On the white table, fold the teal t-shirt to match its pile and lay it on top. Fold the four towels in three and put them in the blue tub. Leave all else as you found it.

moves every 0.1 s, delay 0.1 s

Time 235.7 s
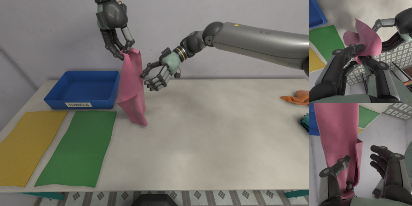C548 R495580356420547463542500409046t500468644i523532646m500531646r477532646e601535314 L477554363516598494593482466000t500502641i523501642m500485649r477502643e433484292 E500548

R490506494t500510498i500495499m500495499r500495499e495502503
R490505494t500502500i500498500m500497500r500498500e495502503
R490504494t500501500i500499500m500499500r500499500e495503503
R491504495t500505499i500497500m500497500r500497500e495503503
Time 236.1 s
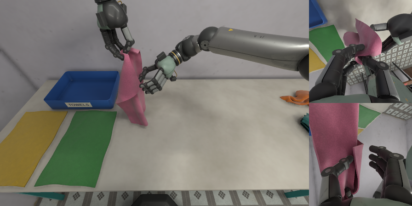C548 R491582355420547463542500409039t500472644i523530646m500529646r477530646e600536315 L477554363517598494593482466000t500502641i523501642m500485649r477502643e433484292 E500548

R492504496t500500501i500498501m500498501r500498501
R494503496t500503500i500499500m500499500r500499500
R496501497t500508498i500496499m500495499r500496499
Rt500498501i500499500m500499500r500499500
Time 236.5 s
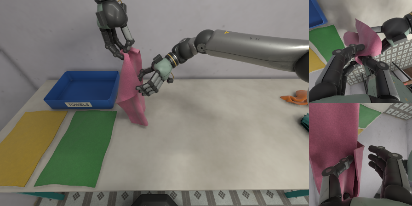C548 R488584354420547463542500409034t500474644i523528646m500527646r477528646e599536316 L477554363516598494593482466000t500502641i523501642m500485649r477502643e433484292 E500548

hold
Rt500497502i500500501m500500501
Ri500501500m500501500
Rt500505499i500498500m500498500r500498500
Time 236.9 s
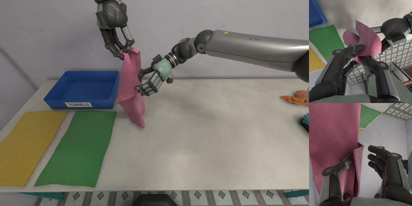C548 R488584354420547463542500409035t500473645i523527646m500526647r477527646e598536316 L477554363516598494593482466000t500502641i523501642m500485649r477502643e433484292 E500548

Rt500502500i500499500r500499500
Rt500502500i500496500m500496500r500496500
Rt500505499i500498500m500498500r500498500
Rt500513496i500494499m500494499r500494499
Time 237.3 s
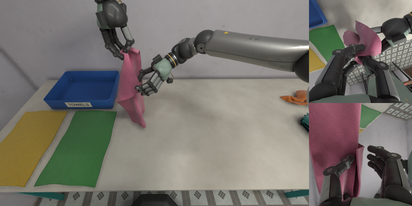C548 R488584354420547463542500409029t500476645i523524646m500523646r477525646e598536316 L477554363516598494593482466000t500502641i523501642m500485649r477502643e433484292 E500548

Rt500501500i500498500m500499500r500499500
Rt500502500m500498500r500498500
Rt500506498i500496499m500495499r500496499
Rt500499501i500498500m500498500r500498500
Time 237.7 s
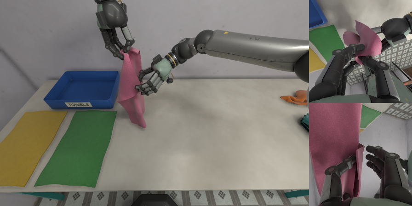C548 R488584354420547463542500409021t500481644i523522646m500520646r477522646e598536316 L477554363516598494593482466000t500502641i523501642m500485649r477502643e433484292 E500548

Rt500500501i500496500m500497500r500496500
Rt500497502i500497501m500499501r500497501
Rt500502500i500499500m500499500r500499500
Rt500500501i500500501r500500501
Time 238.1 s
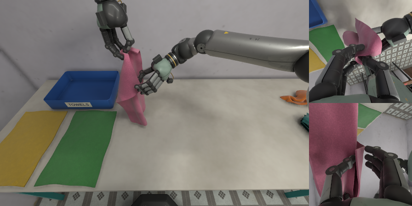C548 R488584354420547463542500409018t500481644i523518646m500518646r477518646e598536316 L477554363516598494593482466000t500502641i523501642m500485649r477502643e433484292 E500548

Rt500502500i500497500m500497500r500498500
Rt500503499i500498500m500498500r500498500
Rt500511496i500494498m500494499r500494498
Rt500502500i500498500m500499500r500498500
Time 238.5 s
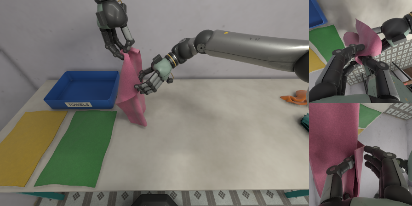C548 R488584354420547463542500409012t500485644i523516646m500515646r477516646e598536316 L477554363516598494593482466000t500502641i523501642m500485649r477502643e433484292 E500548

Rt500499501i500500501r500501500
Rt500502500i500498500m500498500r500498500
Rt500498502i500500501m500500501r500500501
Rt500499501i500499500m500501501
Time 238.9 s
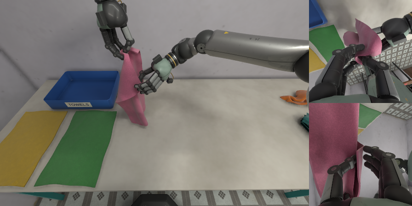C548 R488584354420547463542500409008t500487644i523514646m500513646r477515646e598536316 L477554363516598494593482466000t500502641i523501642m500485649r477502643e433484292 E500548

Rt500506498i500496499m500497499r500497499
Rt500501500i500498500m500499500r500499500
Rt500502500i500496500m500496500r500496500
Rt500504498i500498499m500498499r500498499
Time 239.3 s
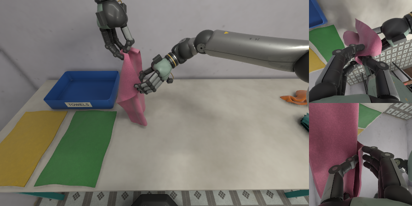C548 R488584354420547463542500409006t500488644i523512646m500512646r477514646e598536316 L477554363516598494593482466000t500502641i523501642m500485649r477502643e433484292 E500548

Rt500512494i500493497m500493497r500493497
Rt500520490i500490496m500489496r500489496
Rt500519490i500490496m500489496r500490496
hold
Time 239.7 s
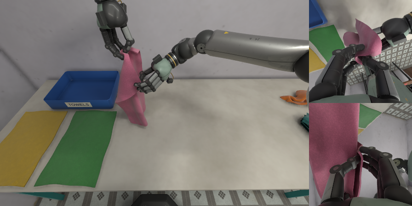C548 R488584354420547463542500409000t500495642i523504643m500512646r477505643e598536316 L477554363516598494593482466000t500502641i523501642m500485649r477502643e433484292 E500548

Rt500516491i500495498m500486495r500495498
Rt500516491
hold
hold
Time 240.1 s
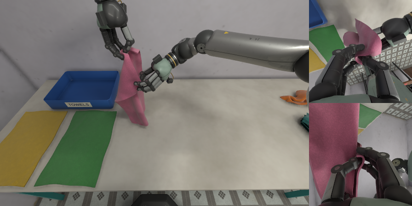C548 R488584354420547463542500409000t500497641i523499641m500513647r477502642e598536316 L477554363516598494593482466000t500502641i523501642m500485649r477502643e433484292 E500548

Ri500499500m500484494
Rt500516491r500497500
hold
Ri500499500m500483494r500497499
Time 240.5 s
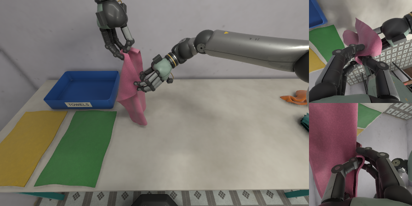C548 R488584354420547463542500409000t500497642i523498641m500513647r477501643e598536316 L477554363516598494593482466000t500502641i523501642m500485649r477502643e433484292 E500548

Rr500497499
R501500499t500516490i500499500 L500499499500498500500
R505499500501501499500i500499500m500482493r500497499 L500499499500493500500
R508498501501501498500t500516490 L501499500500488499500
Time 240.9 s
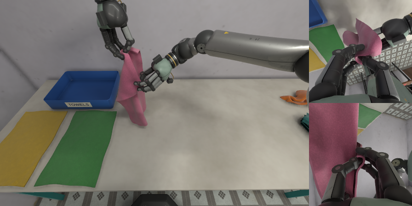C548 R489584354420548463542500409000t500497642i523498641m500513647r477500643e599536316 L477554363517598495594482471000t500502641i523501642m500485649r477502643e432484292 E500548

R510497501502502497500i500499500 L501499500500486498500
R510497501503502496500 L501499501500485498500
R511497502503503495500 L501499501500485498500
R512496503503503495500 L501500501500485498500
